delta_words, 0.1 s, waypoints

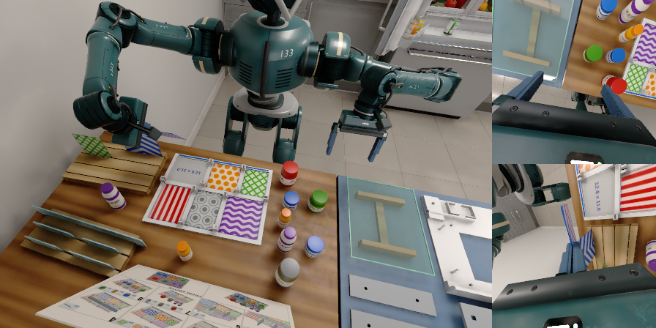R -252 478 490, 10 81 58, -16 59 -79, 1. L 320 526 462, -6 95 -29, -98 0 18, 110. Base. Camera 710, 3 78 62, 100 -3 0

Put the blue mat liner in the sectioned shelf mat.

R right 41 down 42 near 5 tipaway 3 tipright 1 close 1 L left 1 tipaway 0 B500500500
